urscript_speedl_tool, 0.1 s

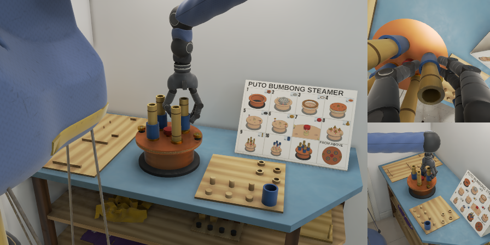R 0 525 1245, 2 100 -1, 99 -2 17, 38, tips 0 -31 176, 15 29 178, -15 30 178. Base. Camera 696, 0 40 92, 100 0 0

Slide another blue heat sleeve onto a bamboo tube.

speedl(in_tool([0.006, 0.001, 0.015, 0.00, 0.00, 0.00]), a=5)
rq_move(216)
set_thumb([0.000, 0.000, 0.000])
set_index([0.000, 0.000, 0.000])
set_middle([0.000, 0.000, 0.000])
set_base([0.000, 0.000, 0.00])
